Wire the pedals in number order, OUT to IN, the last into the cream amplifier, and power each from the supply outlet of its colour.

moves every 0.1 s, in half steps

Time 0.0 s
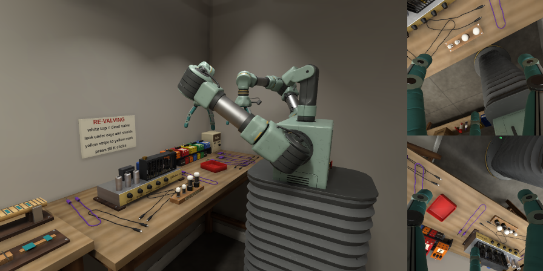C510 R555533555500600500448500414142t500418647i571541647m429541647e622482576 L501530502500600500551500586142t500582647i571459647m429459647e495487433

R500498497 L502498496
R502492496 L500492497
R502478496e494482499 L500480497e500484503
R502460496e494464499 L500460497e500466503
R500440497e493446498 L502442496e501448502
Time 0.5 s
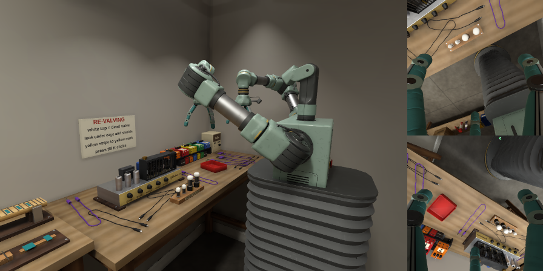C510 R555530555500600500448500414142t500418647i571541647m429541647e622480575 L501527502500600500551500586142t500582647i571459647m429459647e495484433

R500434497e495440496 L502434496e502442503
R502434496e495440496 L502436496e502442503
R502440496e494444499 L502440496e501444504
R500446497e494448502 L500448497e497450502
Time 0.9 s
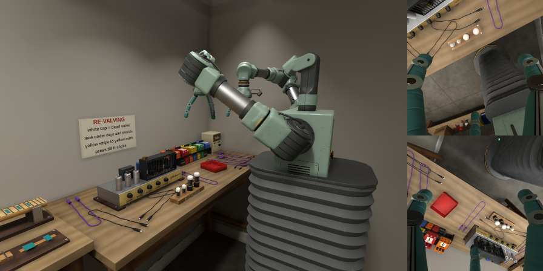C510 R555520555500600500448500414142t500418647i571541647m429541647e622470575 L501517502500600500551500586142t500582647i571459647m429459647e496475433

R500462497e492456506 L500460497e492460503
R500478497e492474506
hold
hold
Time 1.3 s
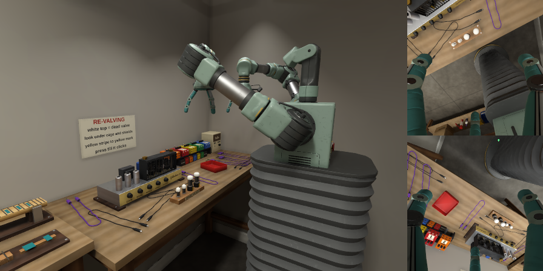C510 R555515555500600500448500414142t500418647i571541647m429541647e622465576 L501512502500600500551500586142t500582647i571459647m429459647e495469434

hold
hold
hold
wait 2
R503496500
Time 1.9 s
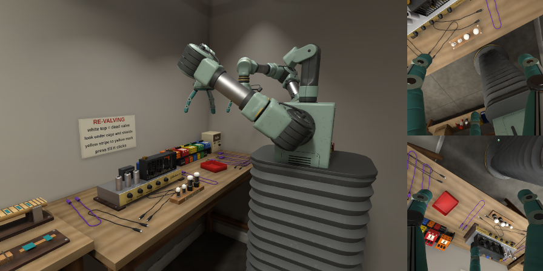C510 R555515555500600500448500414142t500418647i571541647m429541647e622465576 L501512502500600500551500586142t500582647i571459647m429459647e495469433

R506496505501502502500
R513494510501506502500
R516494515501508504500e522498499 L502498496
R523492520501510504500e530498497
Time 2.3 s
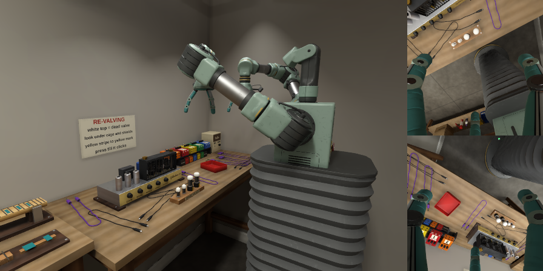C510 R557515557499600500446499416142t500418647i571541647m429541647e624465576 L501512502500600500551500586142t500582647i571459647m429459647e495469433

R528492527501510504500e536498495
R531492532501512504500e540502497
R535494536500514507500e548506497
R539494538500516507500e554508499
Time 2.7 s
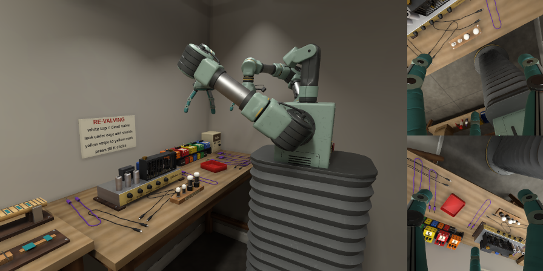C510 R562514563495600500440497420142t500418647i571541647m429541647e632465575 L501512502500600500551500586142t500582647i571459647m429459647e495469433

R544496542499516508500e559512498
R550498543497518510500e564516499
R554502545496518511500e569522498
R555508544494518512500e572528499
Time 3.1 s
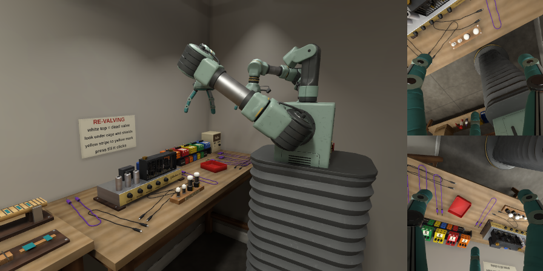C510 R569514571490599499433492426142t500418647i571541647m429541647e643468575 L501512502500600500551500586142t500582647i571459647m429459647e495469433

R557512542494518512500e572534499
R556518541492516513500e570542500
R554524539490516513500e570548500
R552532536486514515500e567556502
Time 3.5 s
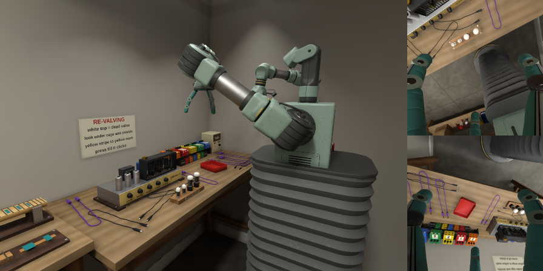C510 R578518578482598495427483434142t500418647i571541647m429541647e656475575 L501512502500600500551500586142t500582647i571459647m429459647e494470433

R547538530485512516500e564564505
R541544524485510516500e558570507
R533550518482508516500e550576510
R524554512482504516500e540580513
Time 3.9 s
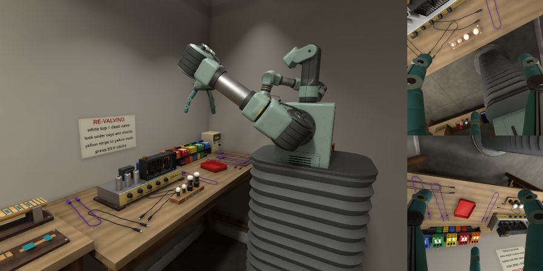C510 R584526583472595487426470440142t500418647i571541647m429541647e666487576 L501512502500600500551500586142t500582647i571459647m429459647e495470433

R512558503480502517500e532586516
R501562494480498517500e522590519
R488564487480494517500e505590524
R477564480480488517500e492588526
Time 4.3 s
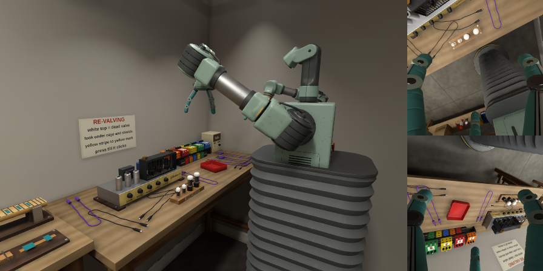C510 R584536582463589476430456444142t500418647i571541647m429541647e671501579 L501512502500600500551500586142t500582647i571459647m429459647e494470433

R465560474480484517500e482586529
R455556464482482516500e470584533
R446552455484480512500e456580535
R438546451486478511500e443576538
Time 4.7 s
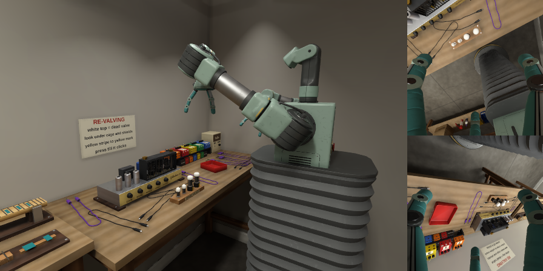C510 R576545576458583463441444442142t500418647i571541647m429541647e668514583 L501512502500600500551500586142t500582647i571459647m429459647e494470433

R436542448489478508500e433564538 Le501500504
R433536448491478504500e426552535 Le501500504
R434532445494478502500e419538536
R434528445496478498500e414524535
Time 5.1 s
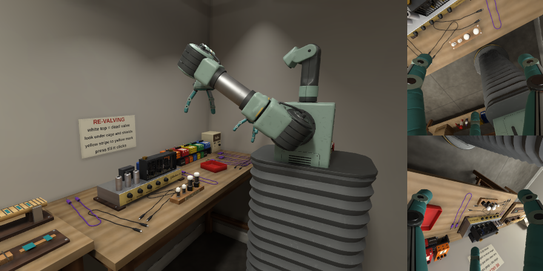C510 R565552568462580453450439438142t500418647i571541647m429541647e657523589 L501512502500600500551500586142t500582647i571459647m429459647e494469433

R438524447501480494500e413512530
R440520450504482492500e410498527
R445518454507484490500e411486524
R450516457510484487500e413474520 Le501502504
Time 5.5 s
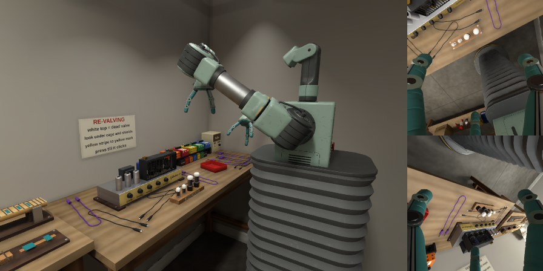C510 R556556560471582451454443432142t500418647i571541647m429541647e643524593 L501512502500600500551500586142t500582647i571459647m429459647e494469433

R458514464515486486500e416464515 Le503504508
R463510470519488486500e420456510
R468506477521490484500e425450506
R474504482524492485500e428442501
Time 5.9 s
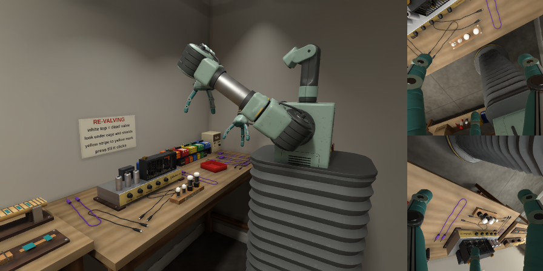C510 R550558556481589458454454424142t500418647i571541647m429541647e630518595 L501512502500600500551500586142t500582647i571459647m429459647e495469433

R479502488524494485500e436440498
R482500493525496486500e444440495
R486498501525496486500e448436491
R490494507526498488500e456436488
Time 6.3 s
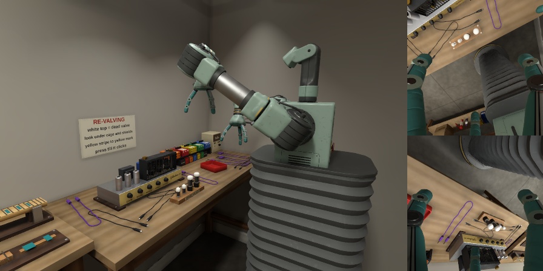C510 R547559556490595470454468417142t500418647i571541647m429541647e621508594 L501512502500600500551500586142t500582647i571459647m429459647e495469433

R494492512526500488500e459438486
R496490515526502491500e465440484
R498490517526502491500e470440483
R500488517524502492500e474444482
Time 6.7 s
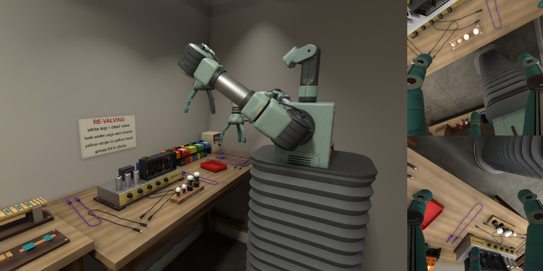C510 R546558559495599484452483414142t500418647i571541647m429541647e616498592 L501512502500600500551500586142t500582647i571459647m429459647e495469433

R503488518521502492500e478448481
R503486518520504493500e482454483
R503486518516504495500e485460484
R504486515515504496500e486466485
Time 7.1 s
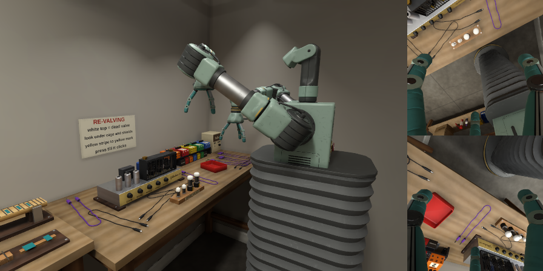C510 R546556563498600494450494414142t500418647i571541647m429541647e614490589 L501512502500600500551500586142t500582647i571459647m429459647e495469433

R504490512512502496500e489474488
R503492508510502497500e490480490
R504492505
hold
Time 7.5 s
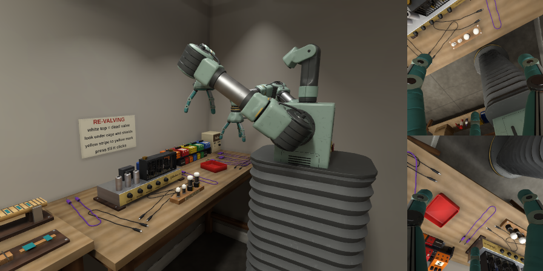C510 R547555565500600499449499414142t500418647i571541647m429541647e613486588 L501512502500600500551500586142t500582647i571459647m429459647e495469433

hold
hold
R500498497
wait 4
R502494493
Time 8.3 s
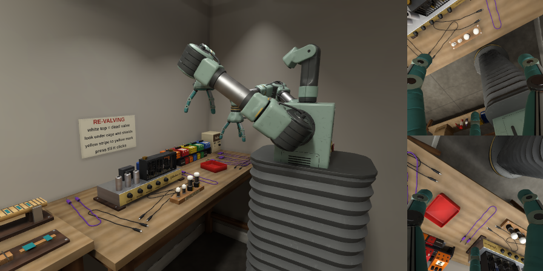C510 R547555565500600500448499414142t500418647i571541647m429541647e613486587 L501512502500600500551500586142t500582647i571459647m429459647e495469433

hold
hold
hold
hold
R491498492501500502500t500507500i494496500m506496500 L498508491t500492500i493504500m507504500
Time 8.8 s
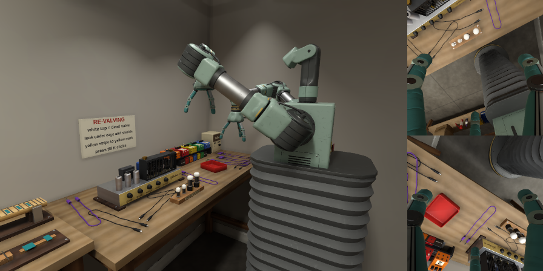C510 R547555565500600500448499414142t500418647i571541647m429541647e613485587 L501512502500600500551500586142t500582647i571459647m429459647e495469433

R481498484502498503500t500512500i490494500m510494500 L495522486t500488500i489506500m511506500
R461498474505498506500t500511500i490494500m510494500 L488544477t500489500i490506500m510506500
R442496463507496510500t500509499i491495499m509495499 L480566467500498500500t500491500i491505500m509505500
R420496450510494513500t500506500i491495500m509495500 L473590458t500494500i490506500m510506500
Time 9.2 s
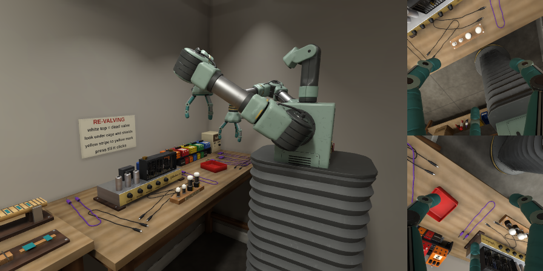C510 R540555561496600502450500414118t500432647i558533647m442533647e608484586 L499520499500600500551500586118t500567647i558467647m442467647e491473430

R406496441510492517500t500505500i490495500m510495500 L470606450t500495500i490506500m510506500
R396496435512492519500t500506500i490494500m510494500 L468616447500498500500t500495500i491505500m509505500
R395498434510492520500t500507500i490494500m510494500 L468618447500496500500t500493500i490506500m510506500
R403498440509494518500t500508500i490494500m510494500e408492461 L470610450t500492500i490506500m510506500
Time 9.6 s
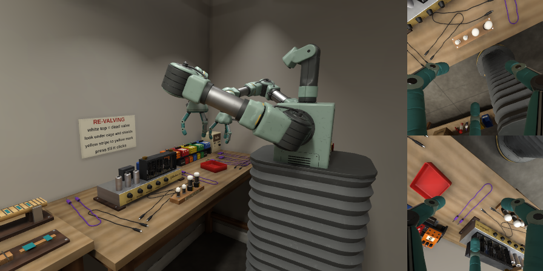C510 R523555552486599508453501411095t500440647i546526647m454526647e594483582 L493539491500600500550500587095t500560647i546473647m454473647e483485423

R418498447508494517500t500508500i490494500m510494500 L475596456t500492500i490506500m510506500
R438498461507496512500t500508500i490494500m510494500 L482572466t500492500i490506500m510506500
R458498471504496509500t500508500i490494500m510494500 L489550476t500492500i490506500m510506500
R478498484t500509500i489494500m511494500 L495528486t500491500i489506500m511506500
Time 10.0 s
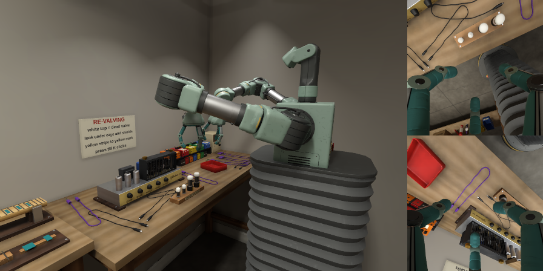C510 R513555545480597511456501410070t500450647i534520647m466520647e583481576 L490551485500600500549500587070t500550647i534480647m466480647e479494416

Rt500511500i489494500m511494500 Lt500489500i489506500m511506500
Rt500512500i489494500m511494500 L503502498500498500500t500488500i489506500m511506500
Rt500512500i495497500m505497500 Lt500488500i495503500m505503500
Rt500512500i495497500m505497500 Lt500487500i495503500m505503500
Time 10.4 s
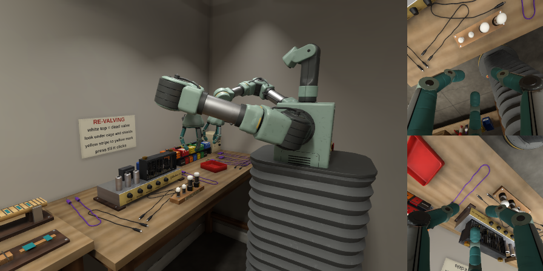C510 R512555545479597511456501410045t500464647i524514647m476514647e582482576 L490552485500600500548500587045t500536647i524486647m476486647e479495415

Rt500513500i497498500m503498500 Lt500487500
Rt500504499i493496498m507496498 Lt500495498i492505497m508505497
Rt500516493i478487488m522487488 Lt500484493i478513488m522513488
R504498502t500505499i495497498m505497498 L503496498t500495499i494503498m506503498
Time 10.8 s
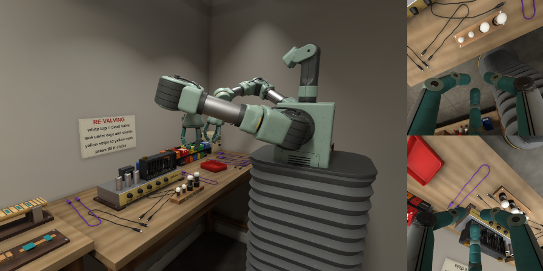C510 R512555545479597511456500410014t500479643i511506642m489506642e582482576 L490552485500600500548500588013t500521643i510494641m490494641e479495415

Rt500515495i486492492m514492492 Lt500486496i488507494m512507494
Rt500495504i512507506m488507506 Lt500505504i512493506m488493506
hold
L502496499
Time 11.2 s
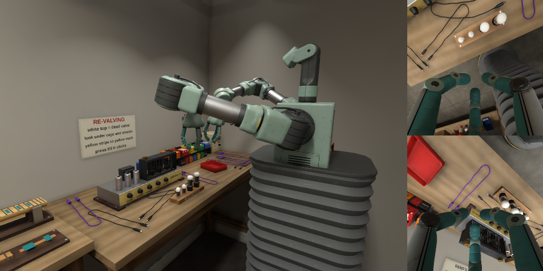C510 R512555545479597511456500410026t500477646i517510646m482510646e582482576 L490552485500600500548500588025t500522646i517490646m483490646e479495415

Rt500497501 Lt500503501
hold
B502500500
B508500499
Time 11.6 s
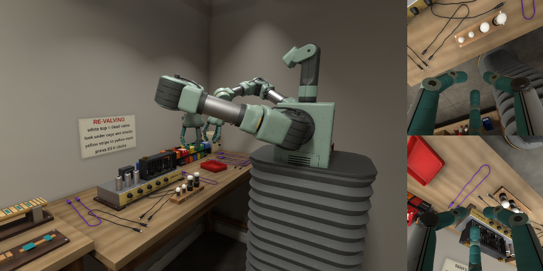C510 R512555545479597511456501410032t500476647i521512647m479512647e582482576 L490552485500600500548500588031t500524647i520488646m480488646e479495415

B517500498
B526501498
B533501497
B540501496
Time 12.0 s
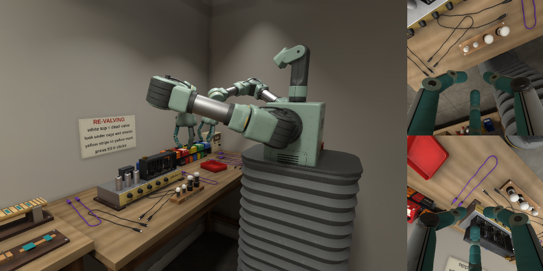C510 R502555552479597511455500411032t500476647i521512647m479512647e574482581 L479552492500600500549500587031t500524647i520488646m480488646e470495422

B545501496
B547501496
B548501496
B548501496
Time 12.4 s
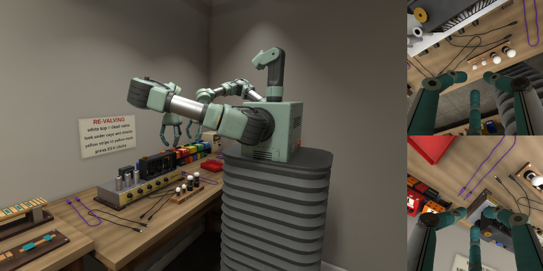C510 R486555563479597511454501411032t500476647i521512647m479512647e559482591 L462552503500600500550500587031t500524647i520488646m480488646e452495433

B546501496
B542501496
R503496498 B537501496
B530501497
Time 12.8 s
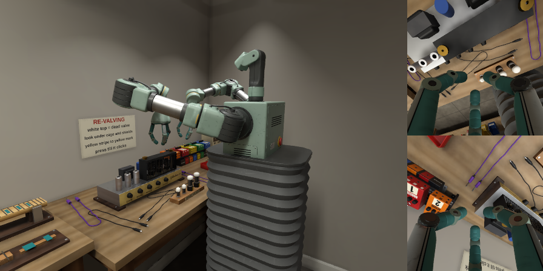C510 R472555574479597511453501412032t500476647i521512647m479512647e545482601 L447552514501600500551500586031t500524647i520488646m480488646e436494443

B522500498
B513500499
hold
hold
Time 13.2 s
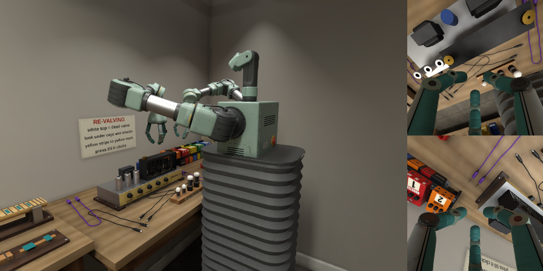C510 R468555576479597512453500412032t500476647i521512647m479512647e540481604 L444552516500600500551500586031t500524647i520488646m480488646e431494447

hold
hold
hold
hold
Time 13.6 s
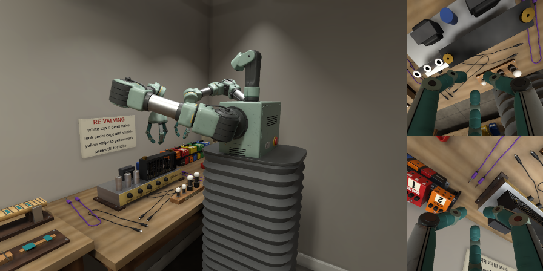C510 R469555576479597512453500412032t500476647i521512647m479512647e540482604 L444552516500600500551500586031t500524647i520488646m480488646e431495447

hold
hold
hold
R505508496
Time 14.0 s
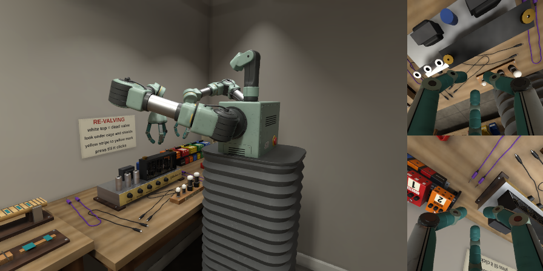C510 R468555576479597512453501412032t500476647i521512647m479512647e540482604 L444552516500600500551500586031t500524647i520488646m480488646e431495447

R502526499 L502498499
R502552499 L500500500
R500576500
R500602497 L502500499
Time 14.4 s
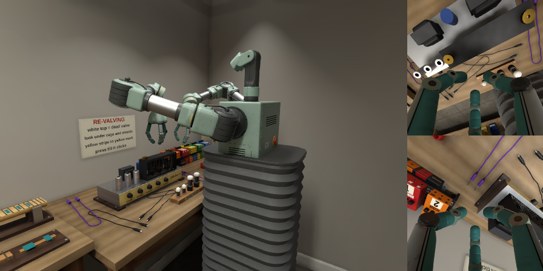C510 R468564576479597512453501412032t500476647i521512647m479512647e538486605 L444552516500600500551500586031t500524647i520488646m480488646e431495447

R502620496
R504626495500500503500
R504622495e469578508
R505608496
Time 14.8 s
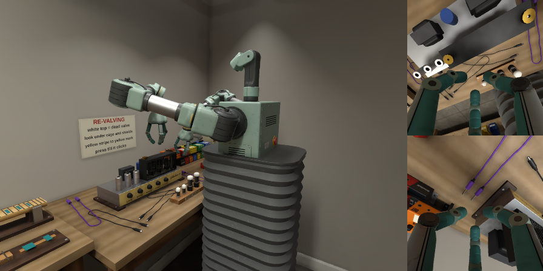C510 R468584576479597511453500412032t500476647i521512647m479512647e533498608 L444552516500600500551500586031t500524647i520488646m480488646e431495447

R504588495
R503562498
R503538498
R502518499
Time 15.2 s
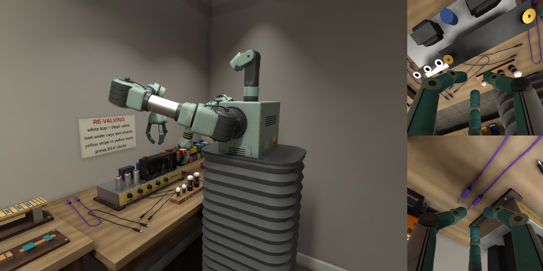C510 R468595575478597511453500412032t500476647i521512647m479512647e531506608 L444552516500600500551500586031t500524647i520488646m480488646e431495447

R502506499
hold
hold
hold
R498510497
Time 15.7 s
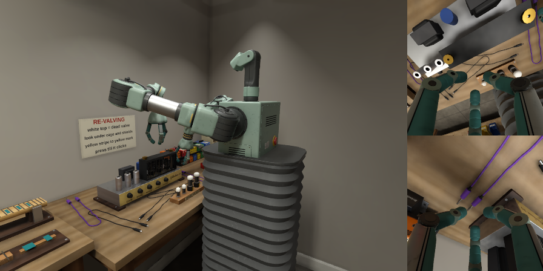C510 R468595575478597511453500412032t500476647i521512647m479512647e530507608 L444552516500600500551500586031t500524647i520488646m480488646e431495447

R492526496500498500500e489530498
R485550494500496500500e483556498
R481568494e478568494
R482574493500496500500
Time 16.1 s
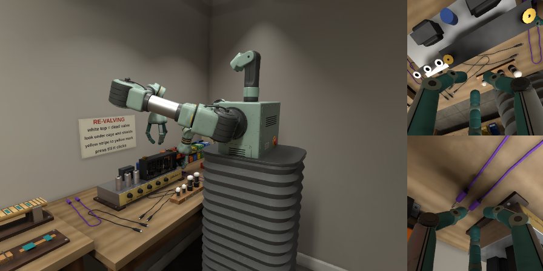C510 R466604575478597511454500411032t500476647i521512647m479512647e528513608 L444552516500600500551500586031t500524647i520488646m480488646e431495447

R486568495
R495554496
R499540498
R502526499 L503498498
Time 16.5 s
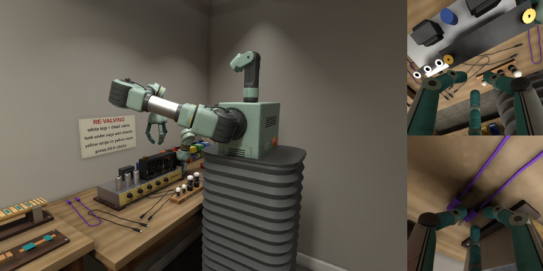C510 R464613574478597511455500411032t500476647i521512647m479512647e525521606 L444552516500600500551500586031t500524647i520488646m480488646e431495447

R502516499t500505500i496498500m504498500
R502508499
R501508502t500506500i494496501m508496500
R501508502t500505500i498498501m505497500
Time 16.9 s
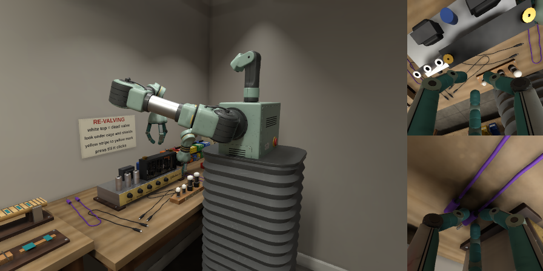C510 R464614574478597510455500411019t500482647i514508645m484509647e525523606 L444552516500600500551500586031t500524647i520488646m480488646e431495447

R501508502t500505500i498499501m505497500
R501508502t500501499i502501501m501499499
Rt500514492i485491491m518490488
Rt500527482i470482475m532481472
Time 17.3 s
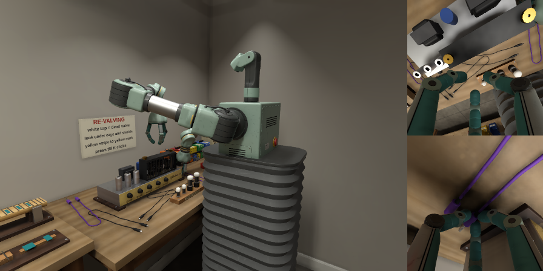C510 R464615574478597511455500411009t500485645i509507644m492507644e525523606 L444552516500600500551500586031t500524647i520488646m480488646e431495447

Rt500535474i463478462m539477459
Ri467478464m532477464
Rt500533476m530477465
Ri467478465
